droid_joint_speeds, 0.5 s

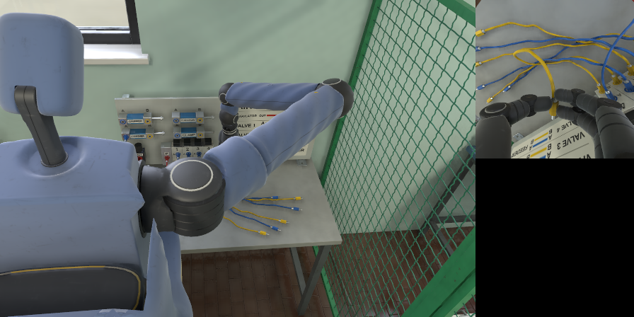R joints 91 52 -113 102 -69 -12 91, 745 -409 194, 9 -10 -99, 67 74 -1, 4, tips 0 -15 158, 15 8 161, -15 13 161. Torso joints 914. Base. Camera -428 -253 1289, 73 -11 -68, -11 -99 5

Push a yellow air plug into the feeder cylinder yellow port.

[0.02, -0.28, 0.05, 0.12, -0.04, -0.01, -0.10, 1.00, 0.000, 0.000, 0.000, 0.000, 0.000, 0.000, 0.000, 0.000, 0.000, -0.001, 0.000, 0.000, 0.000]
